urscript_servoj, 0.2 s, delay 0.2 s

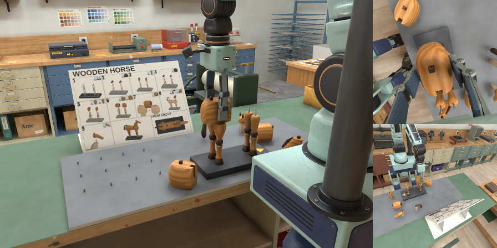R joints -4 9 10 125 -2 46 105, 387 83 195, 0 0 -100, 100 0 0, 58. Torso joints 430. Base. Camera -340 495 479, 85 -37 -37, -41 -91 -2
servoj([-0.0649, 0.1655, 0.1764, 2.1774, -0.0391, 0.8033, 1.8375])
rq_move(147)
set_torso([0.430])
set_base([0.000, 0.000, 0.0000])

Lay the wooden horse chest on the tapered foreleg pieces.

servoj([-0.0636, 0.1656, 0.1773, 2.1774, -0.0392, 0.8033, 1.8302])
rq_move(117)
